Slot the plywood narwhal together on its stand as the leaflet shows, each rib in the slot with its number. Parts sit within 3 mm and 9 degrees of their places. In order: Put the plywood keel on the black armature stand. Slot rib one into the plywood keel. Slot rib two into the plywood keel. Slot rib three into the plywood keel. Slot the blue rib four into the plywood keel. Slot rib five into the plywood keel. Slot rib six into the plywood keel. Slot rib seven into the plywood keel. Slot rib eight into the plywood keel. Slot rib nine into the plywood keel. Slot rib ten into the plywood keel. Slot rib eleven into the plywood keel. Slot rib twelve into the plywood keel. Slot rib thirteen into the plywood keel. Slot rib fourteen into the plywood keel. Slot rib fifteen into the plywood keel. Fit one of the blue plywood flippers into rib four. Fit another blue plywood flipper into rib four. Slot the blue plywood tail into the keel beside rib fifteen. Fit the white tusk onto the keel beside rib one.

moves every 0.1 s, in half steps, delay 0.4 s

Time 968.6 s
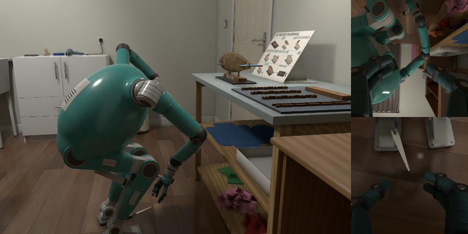C514 R470718645453586481462500593053t500459646i512529647m488529647e525614610 L469591741514546412599499515060t500539646i512462647m488462646e413515764

Rt500513500i500496500
Rt500502499i500497499m500497499
Rt500504498i500494498m500494498
Rt500502500i500499500m500499500
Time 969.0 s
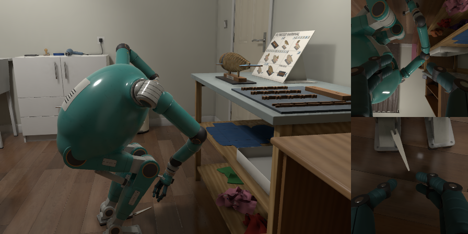C514 R470718645453586481462500593028t500473646i512518647m488518647e525614610 L469591741514546412599499515060t500539646i512462647m488462646e413515764

Rt500506499i500497499m500497499
Rt500508498i500497499m500497499
Rt500502500i500501500m500501500
Ri500500501m500501500
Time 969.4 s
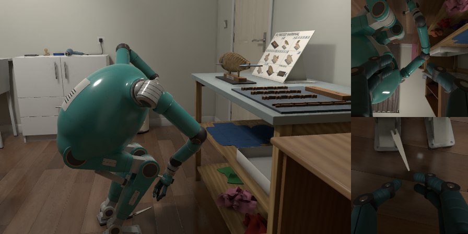C514 R470718645453586481462500593018t500479645i512514646m488514646e525614610 L469591741514546412599499515060t500539646i512462647m488462646e413515764

Rt500501500i500499500m500499500
Rt500499500i500501500m500501500
Rt500500501i500502501m500502501
Ri500503501
hold
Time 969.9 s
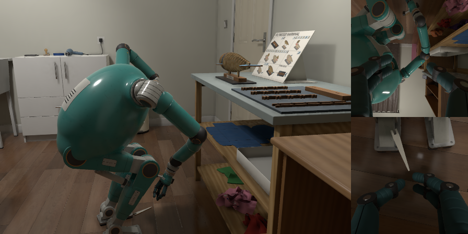C514 R470718645453586481462500593011t500484644i512512646m488513646e525614610 L469591741514546412599499515060t500539646i512462647m488462646e413515764

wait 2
R489504488503498508500t500505500i500495500m500495500
R480508475506496515500
R472510466509494523500t500505500i500494500m500495500
R467510462513494528500t500505500i500494500m500495500
R463512460514494529500t500505500i500494500m500495500
R461514459513494528500t500505500i500495500m500495500
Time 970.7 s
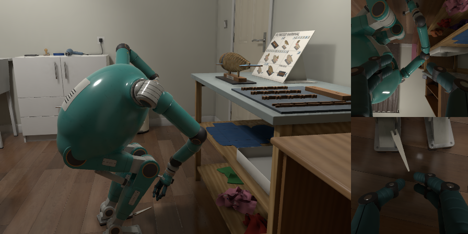C514 R470718644452586482462498592013t500485646i512514647m488514647e525615609 L469591741514546412599499515060t500539646i512462647m488462646e413515764

R461518467509496519500t500503499i500497499m500498499
R461520477t500507497i500494498m500495498
R465516486t500511495i500491496m500492496e484512502
R476512490t500512494i500490495m500490496
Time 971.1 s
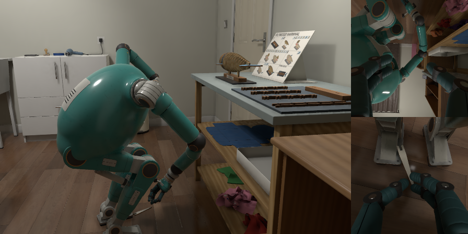C514 R462720636436576486460482590000t500491646i512507647m488508647e522621599 L469591741514546412599499515060t500539646i512462647m488462646e413515764

R488506494t500505498i500495498m500496499
Rt500501500i500499500m500499500
Ri500499500
hold
